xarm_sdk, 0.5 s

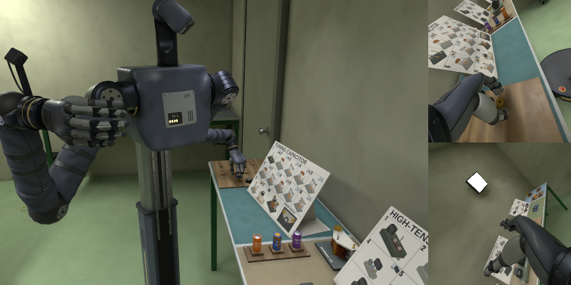R 423 -315 602, 32 95 -4, 95 -32 -1, 96, tips 15 -12 123, 21 106 124, 4 106 125, -13 107 122, -28 104 102. L -125 484 44, 0 0 -100, -98 18 0, 42, tips 15 -18 124, 24 -75 125, 6 -75 125, -10 -40 65, -21 -39 60. Base. Camera 939 -495 711, -75 58 -32, 62 79 0
right.set_servo_cartesian([422.8, -315.4, 601.9, -159.2, -87.7, 50.5])
right.set_gripper_position(850)
right.move_thumb(14.9, -12.0, 123.1)
right.move_index(21.1, 105.6, 124.2)
right.move_middle(3.9, 106.3, 125.3)
right.move_ring(-12.5, 106.7, 121.6)
right.move_little(-28.1, 104.4, 102.2)
left.set_servo_cartesian([-124.8, 483.8, 44.3, 180.0, -0.2, -100.3])
left.set_gripper_position(369)
left.move_thumb(15.1, -18.3, 124.1)
left.move_index(24.0, -74.8, 125.5)
left.move_middle(6.2, -75.2, 125.2)
left.move_ring(-9.8, -39.6, 65.4)
left.move_little(-21.0, -39.2, 59.7)
base.move(0.0, 0.0, 0.0)

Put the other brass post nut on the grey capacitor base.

right.set_servo_cartesian([423.2, -315.2, 601.8, -159.1, -87.7, 50.3])
left.set_servo_cartesian([-108.4, 502.1, 44.1, 180.0, -0.2, -100.3])
left.set_gripper_position(372)
left.move_thumb(15.0, -18.4, 124.1)
left.move_index(23.9, -75.0, 125.4)
left.move_ring(-9.9, -39.7, 65.6)
left.move_little(-20.8, -39.4, 59.3)
